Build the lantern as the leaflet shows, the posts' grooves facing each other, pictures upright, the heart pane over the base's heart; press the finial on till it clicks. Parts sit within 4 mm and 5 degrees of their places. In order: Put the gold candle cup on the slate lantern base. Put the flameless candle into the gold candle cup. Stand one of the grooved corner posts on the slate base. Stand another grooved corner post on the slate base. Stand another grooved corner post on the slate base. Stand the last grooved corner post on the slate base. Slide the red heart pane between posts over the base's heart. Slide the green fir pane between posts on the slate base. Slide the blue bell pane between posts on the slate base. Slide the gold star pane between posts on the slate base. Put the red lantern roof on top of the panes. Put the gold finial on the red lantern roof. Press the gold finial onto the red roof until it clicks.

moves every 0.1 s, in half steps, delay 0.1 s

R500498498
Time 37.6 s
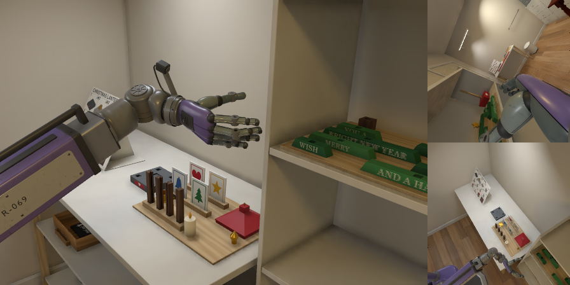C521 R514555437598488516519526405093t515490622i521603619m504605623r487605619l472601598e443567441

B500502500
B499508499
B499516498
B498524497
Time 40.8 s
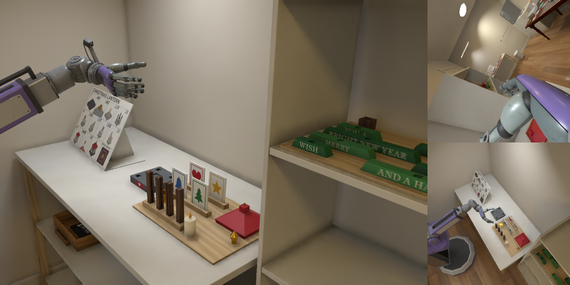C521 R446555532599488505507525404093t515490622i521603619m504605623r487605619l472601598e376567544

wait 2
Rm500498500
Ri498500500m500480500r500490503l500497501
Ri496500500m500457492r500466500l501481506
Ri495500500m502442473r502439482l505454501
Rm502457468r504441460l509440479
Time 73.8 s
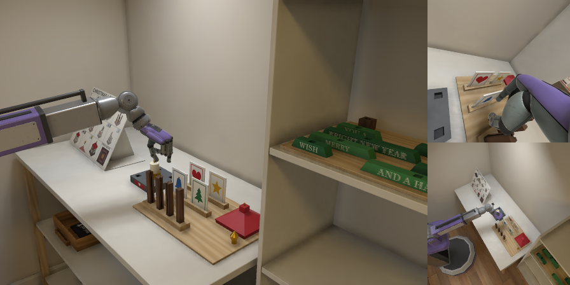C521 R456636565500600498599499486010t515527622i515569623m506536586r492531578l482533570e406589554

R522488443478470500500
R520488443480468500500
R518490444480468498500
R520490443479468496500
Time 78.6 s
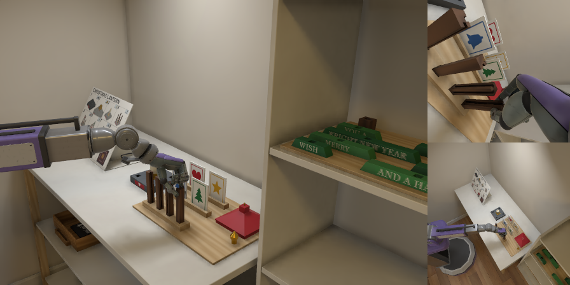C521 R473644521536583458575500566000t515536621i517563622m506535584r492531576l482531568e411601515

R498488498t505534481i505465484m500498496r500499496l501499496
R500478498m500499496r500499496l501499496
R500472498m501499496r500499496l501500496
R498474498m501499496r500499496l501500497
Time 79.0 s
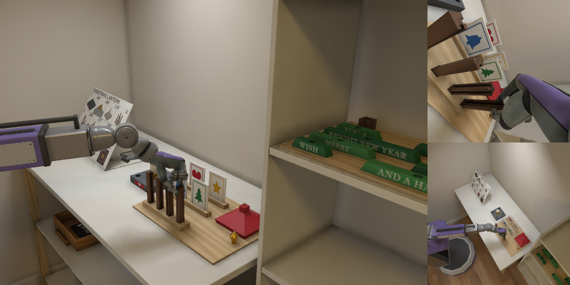C521 R473642521537583458575500566000t515536622i516562622m506533579r492529572l483530563e411599515

R498484498i506466485m500499496r500499496l501500497
R500492500m500499496r500499496l500500498
hold
Rt507535480m500500497r500500497l500501499
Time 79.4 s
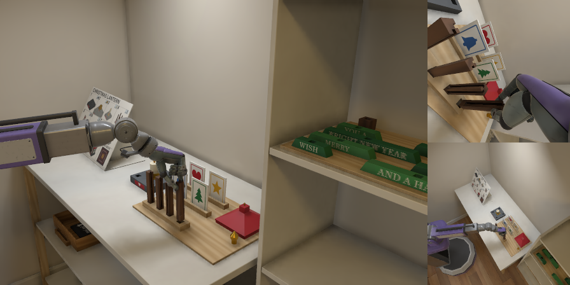C521 R473638521536583458575500566000t514536622i516562622m507532574r492528567l484530559e411596515

hold
R498486498
R498464498m500501498r499501498
R498436500500498500500
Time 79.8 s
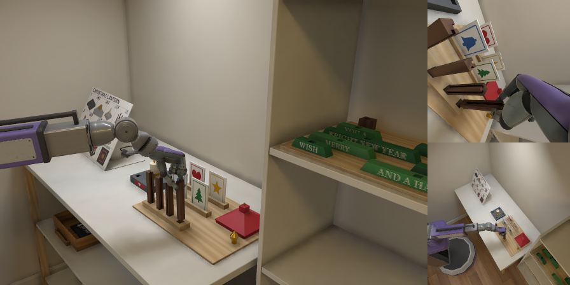C521 R473637521536583458575500566000t515536622i516562622m507532572r492528565l483531557e411595515

R498414504500496500500
R497400512500492500500
R494394521500488500500
R491400531500480500500
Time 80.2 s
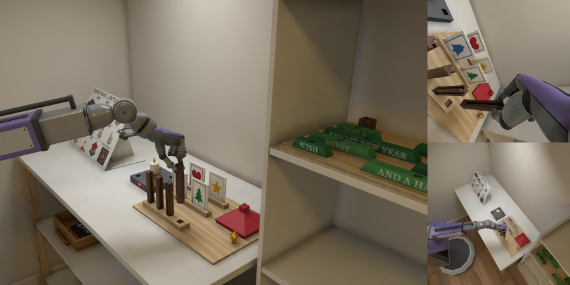C521 R473621522538583459573500568000t515536622i516562622m507533570r492529565l483531557e412582516

R489414545500472500500
R488438558500466500500
R487466562500462500500
R487492564500460500500
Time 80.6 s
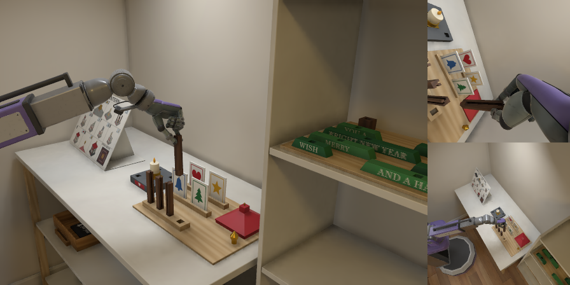C521 R471603532545583467559501581000t515536622i516562622m507533570r492529565l483531557e412567518

R487506562502460500500
R487514562502462500500
R487518564502462500500
R487520566500460500500
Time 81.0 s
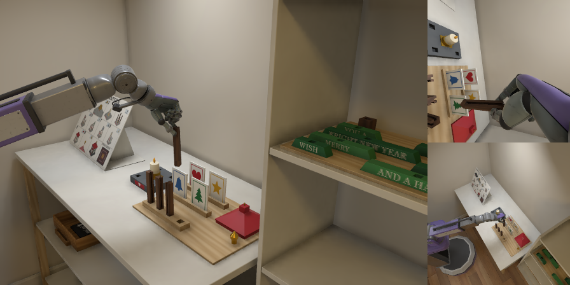C521 R468603546552583480534501594000t515536622i516562622m507533570r492529565l483531557e413567522

R487520564500460500500
R487518562502460502500
R487518562502460502500
R489518562502462502500
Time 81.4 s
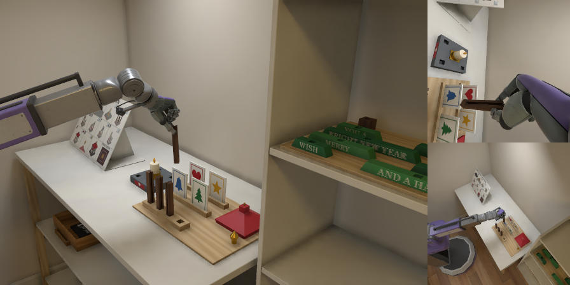C521 R466607560556583496506501600000t515536622i516562622m507533570r492529565l483531557e416570527

R489518564502460500500
R489518564500460500500
R489518564500460502500
R489522564502462502500
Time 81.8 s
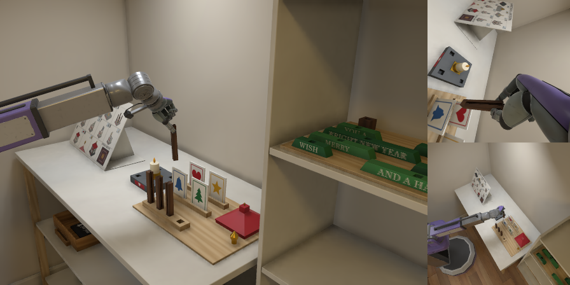C521 R464611574555583511478501598000t515536622i516562622m507533570r492529565l483531557e422573534

R489526562502462502500
R489536562500462500500
R489552562500460500500
R492562553502466500500
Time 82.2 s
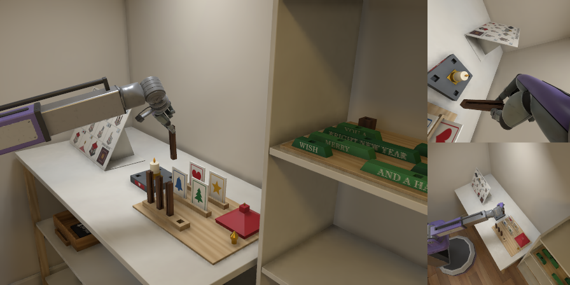C521 R461617589549583526452501588000t515536622i516562622m507533570r492529565l483531557e430578543

R492570537502476502500
R494564521500486502500
R497550508
R498536502500498500500
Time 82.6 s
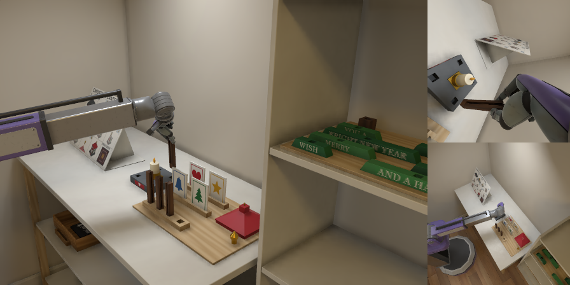C521 R460631598543583535436500577000t515536622i516562622m507533570r492529565l483531557e435590550

R498526498
R498516498
hold
hold
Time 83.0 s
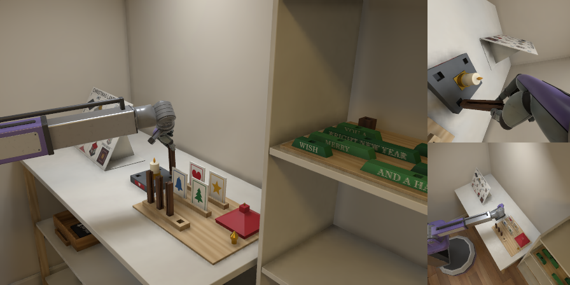C521 R460638598542583535436500576000t515536622i516562622m507533570r492529565l483531557e436595551

hold
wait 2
R500496496
hold
hold
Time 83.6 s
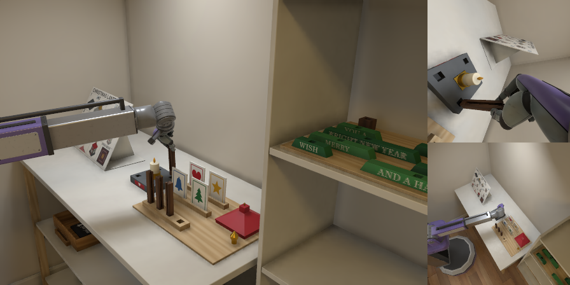C521 R460638598543583535436500577000t515536622i516562622m507533570r492529565l483531557e436595551

hold
R498500498498506502500
R496502498496512504500
hold
hold
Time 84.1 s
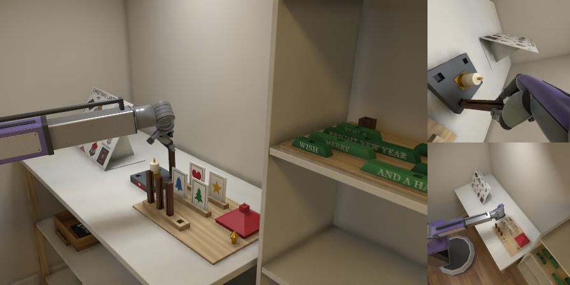C521 R459638598543584532439500579000t515536622i516562622m507533570r492529565l483531557e435595551

R498498498
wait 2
R498500498
R498504498
R498506498
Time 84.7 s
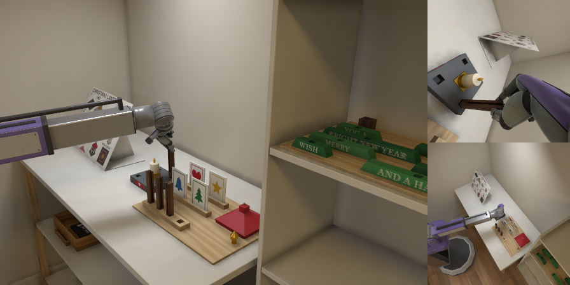C521 R459639598543585532440500580000t515536622i516562622m507533570r492529565l483531557e434595551

R498506498
R498508498t508535480r500500498l501500500
R498508498
hold
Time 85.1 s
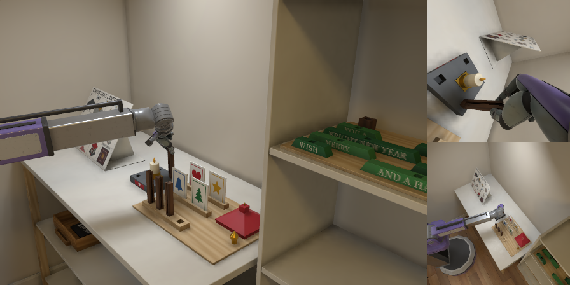C521 R459641598543585532440500580000t516536622i516562622m507533570r492529564l483531557e434597551

hold
hold
R500506496
R500514496
R500514498
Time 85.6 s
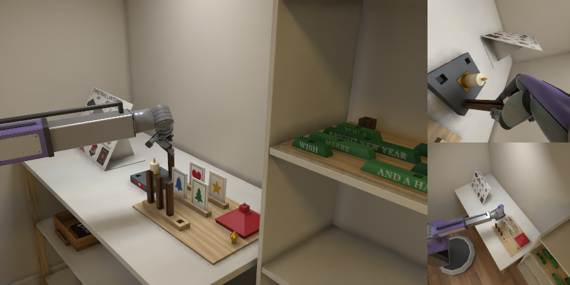C521 R459642598543585532440501580000t516536622i516562622m507533570r492529564l483531556e434598551

R498510498t505527486i505474490r500500499
R498506498t501510497i501491498
Rt500499500i500501500r499500500l499500500
Rr499500500l499500500
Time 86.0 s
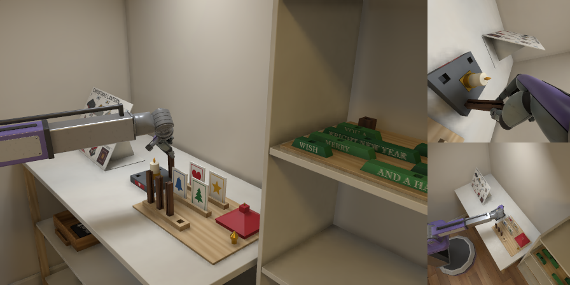C521 R459645598543585532440500580000t515536622i516563622m507533570r492529564l483531556e434601551

Rt501499500r500500499l501500500
Ri500500501r501500500l501500500
Rt501498499i500502500
Rt500492499i500507500m500500504r500500503l500500502
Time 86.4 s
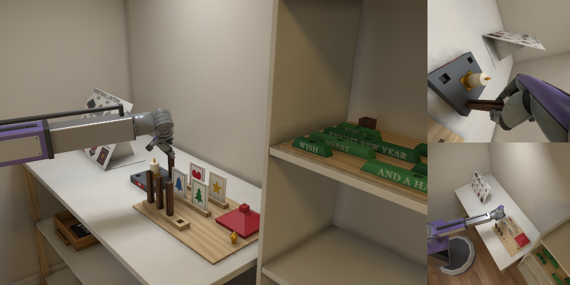C521 R459645598543585532440500580000t516534622i516565623m507533570r492529564l483531556e434601551

Rt500491500i500507500m500501506l500500508
Rt499494500i499504500m499502511r499501509l500499508
Ri499500500m500501506r499501506l500501507
Rt499500500i500498500m500501503r499501504l500501504
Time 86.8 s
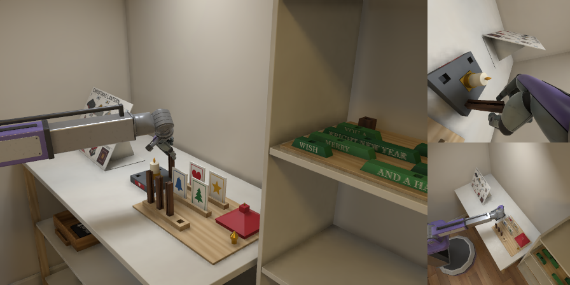C521 R459645598543585532440500580012t515526622i515571623m507534579r492529571l482530563e434601551

Rm500501503r500501503
Rr500501503l500501502
Rm500501503r500501503l500501502
Rm500501503r500501503l500501505
R498484498m500501503
R498462498m499501503l500500502
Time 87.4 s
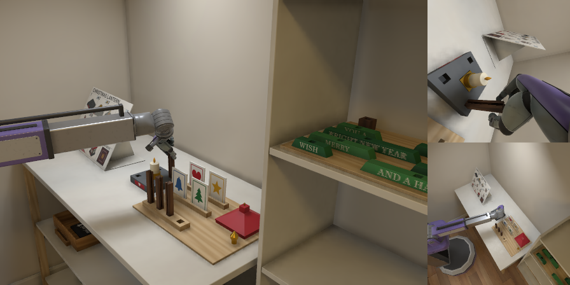C521 R459645598543585532440500580012t515526622i515569623m507535584r492531577l482532568e434601551

R498452486500508500500t500498500i499502500l500500501
R500456466500522500500
R502468447502532500500t500499500i500501500
R502478441502538498500
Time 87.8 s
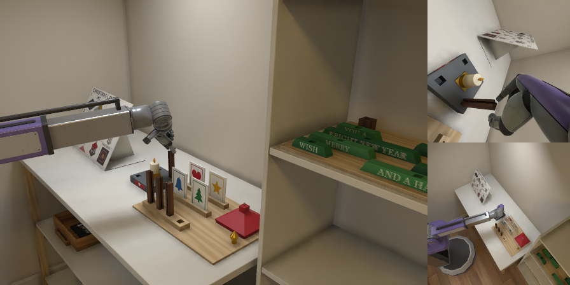C521 R459637595545585528446501584014t515524622i515571623m506536586r492531578l482532570e432594549

R501488439500540498500
R501490439500538498500
R501490439500538498500
R501492439500538498500
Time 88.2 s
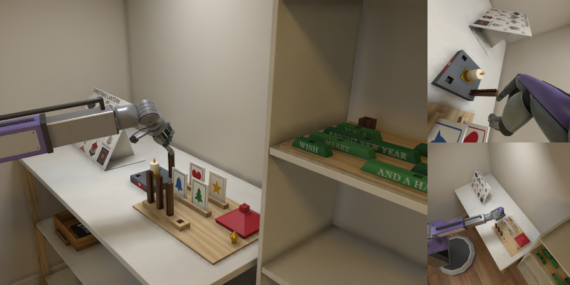C521 R460634583551584516470500596014t515524622i515570623m506537587r492531578l482532570e422592539

R502492441500538500500
R504492441500540500500
R504492441500540498500
R503492439500538498500
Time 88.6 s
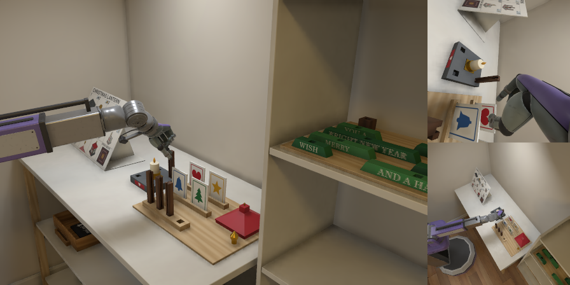C521 R461633570554584501498500600014t515524622i515570623m506537587r492531578l482532570e414591533

R503492439500538498500
R503492439500540498500
R504494441498540498500
R504494441498538498500
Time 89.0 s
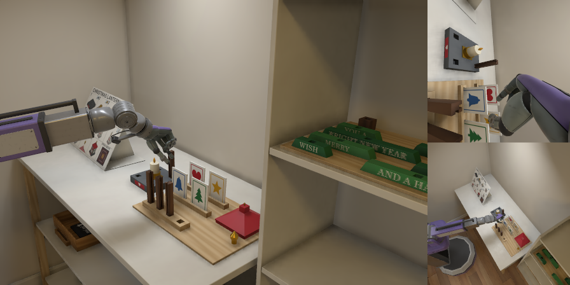C521 R462631557553584486526499597014t515524622i515570623m506537587r492531578l482532570e408591528

R504492441498538498500
R504492441498540498500
R506496441498540500500
R506500441498538500500
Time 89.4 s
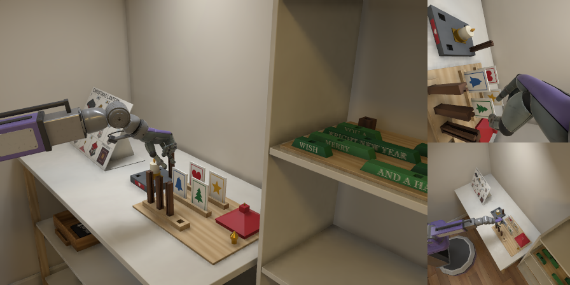C521 R463630544547583472552500585014t515524622i515570623m506537587r492531578l482532570e404590525

R504508445498536498500
R503520451498532498500
R502520466498522500500
R502510484
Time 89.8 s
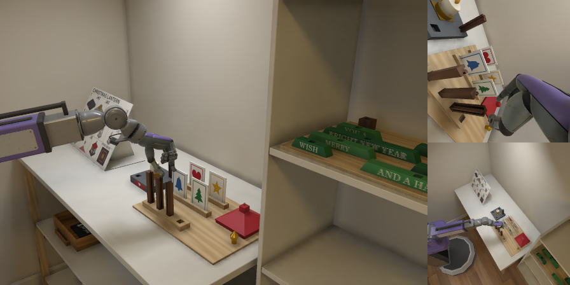C521 R464632533539583460572499569014t515524622i515570623m506537587r492531578l482532570e403592523

hold
hold
R498500500
hold
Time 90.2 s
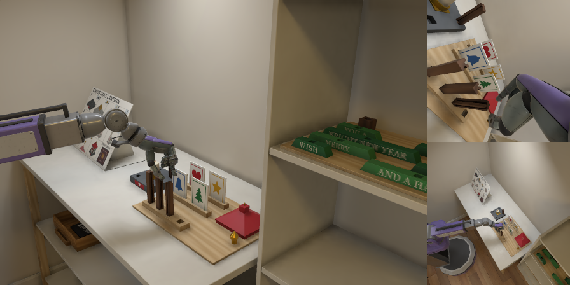C521 R464634531537583458575500566014t515524622i515570623m506537587r492531578l482532570e403593523

hold
R500500498
hold
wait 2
R498516500
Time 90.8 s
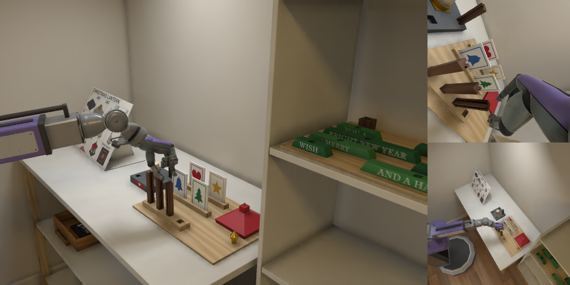C521 R464634531537583458575500567014t515524622i515570623m506537587r492531578l482532570e403593523

R498532500
R498536500
R498532500
R500526500
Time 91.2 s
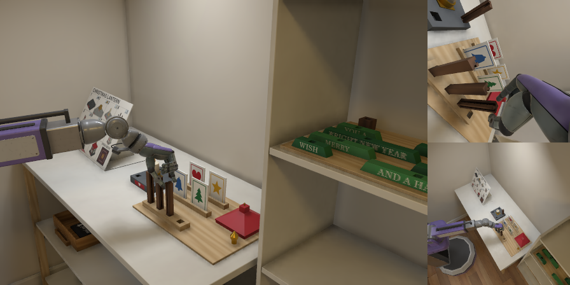C521 R464640531537583458575500566014t515524622i515570623m506537587r492531578l482532570e403597523

R500518500
R500510498
R498502498
hold
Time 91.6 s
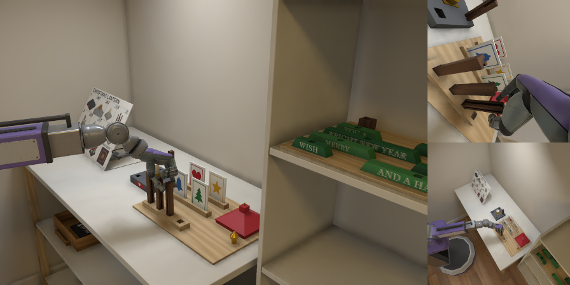C521 R464644531537583458575500567014t515524622i515570623m506537587r492531578l482532570e403601523

Rt501501500i500499500
Rt500505501i500496500
Ri500496500
Rt500505500i500495500
Rt500506499i500495499
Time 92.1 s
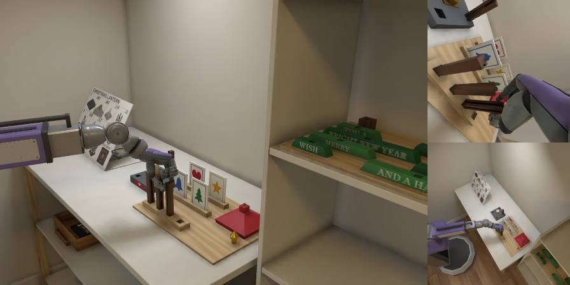C521 R464644531537583458575500567009t515528622i515567623m506536587r492531578l482532570e403601523

Rt500506499i500495499
Rt500504500i500498500
Rt501504499
Rt502517493i502485496m501499497r500499497l501500498
